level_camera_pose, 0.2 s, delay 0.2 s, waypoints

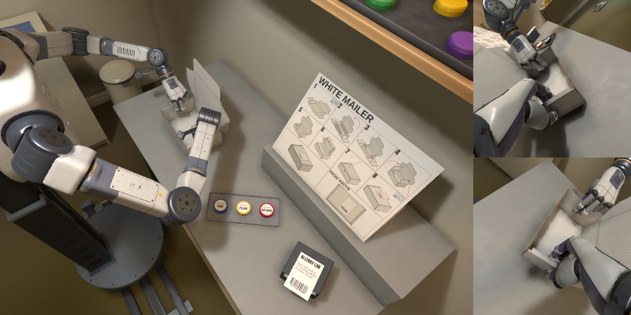R -134 965 719, 12 98 -16, -52 20 83, 4, tips 15 33 124, 22 51 123, 4 51 122, -10 43 53, -22 41 51. L -251 950 903, 6 100 -6, -56 8 82, 3, tips 15 -38 121, 23 -55 123, 5 -56 122, -10 -43 56, -21 -41 52. Base. Camera 997, 0 82 57, 100 0 0
R467741430512598484448520583004t500500500i500500500m500500500r500500500l500500500 L437738476506600494444508582003t500500500i500500500m500500500r500500500l500500500 B500500500

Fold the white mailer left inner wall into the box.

R466744430510598484448518583000t505536483i498490496m501491495r500500503l501500500 L438744474497600505444494582000t504473487i499509497m500510496r500500501
